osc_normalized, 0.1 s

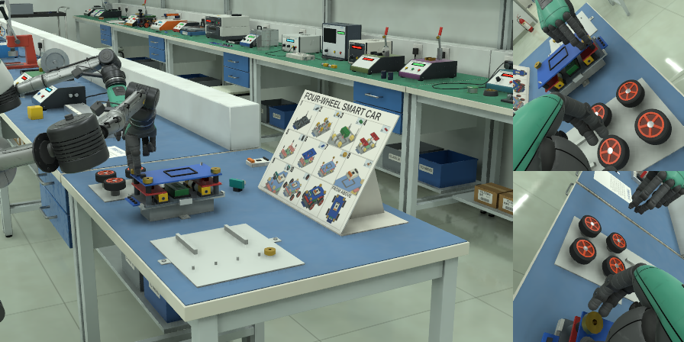R 523 -60 113, 0 -2 -100, 20 98 -2, 30, tips 15 24 124, 24 69 125, 6 69 125, -10 40 66, -21 39 60. L 568 233 137, 0 0 -100, 0 100 0, 31, tips 15 -23 124, 24 -70 125, 6 -70 125, -10 -40 66, -22 -39 60. Base. Camera 16 -1727 583, 43 86 -27, 89 -45 -1

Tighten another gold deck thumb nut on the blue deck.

[0.000, -0.001, 0.002, -0.009, 0.006, 0.342, 0.38, 0.000, 0.000, 0.000, 0.000, 0.000, 0.000, 0.000, 0.000, 0.000, 0.000, 0.000, 0.000, 0.000, 0.000, 0.000, 0.000, 0.000, 0.000, 0.000, 0.000, 0.000, 0.35, 0.000, 0.000, 0.000, 0.000, 0.000, 0.000, 0.000, 0.000, 0.000, 0.000, 0.000, 0.000, 0.000, 0.000, 0.000, 0.000, 0.000, 0.000]
